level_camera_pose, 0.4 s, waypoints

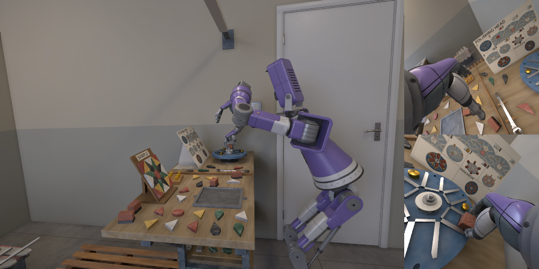R 212 387 1902, 0 100 0, -98 0 21, 28, tips 14 25 124, 24 67 125, 6 68 125, -10 43 56. L 150 137 1474, 0 100 0, 98 0 -21, 96, tips 15 12 123, 21 -106 124, 4 -106 125, -13 -107 122. Base. Camera 480, -1 15 99, 100 5 0
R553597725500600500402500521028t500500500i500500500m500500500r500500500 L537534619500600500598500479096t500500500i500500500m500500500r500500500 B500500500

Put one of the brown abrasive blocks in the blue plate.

R552597722500600500402500521013t503521494i499488497m500490497 L537534618
